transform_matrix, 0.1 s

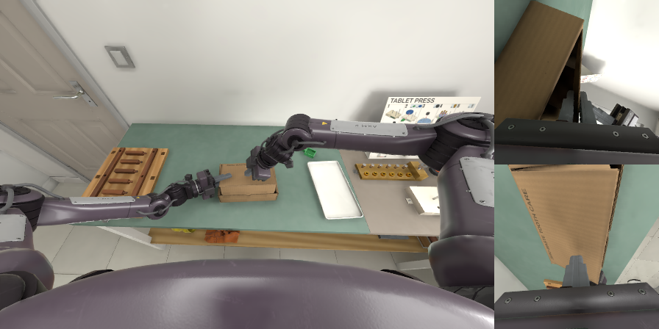R 473 -2 153, 16 43 -89, -98 -5 -20, 0. L 481 78 107, 46 -87 -19, 33 -3 94, 9. Base. Head 0 54. Camera 129 2 694, 58 0 -81, 0 -100 0
right matrix: 0.127 -0.978 0.163 0.473 -0.903 -0.046 0.428 -0.002 -0.411 -0.202 -0.889 0.153; gripper: 0.000
left matrix: 0.825 0.327 0.460 0.481 0.496 -0.030 -0.868 0.078 -0.270 0.944 -0.187 0.107; gripper: 0.009
base: 0.000 0.000 0.000
head: 0.000 0.948

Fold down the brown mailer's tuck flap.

right matrix: 0.128 -0.978 0.167 0.479 -0.902 -0.045 0.429 -0.001 -0.412 -0.205 -0.888 0.137
left matrix: 0.822 0.337 0.460 0.480 0.500 -0.036 -0.866 0.078 -0.275 0.941 -0.198 0.107; gripper: 0.024
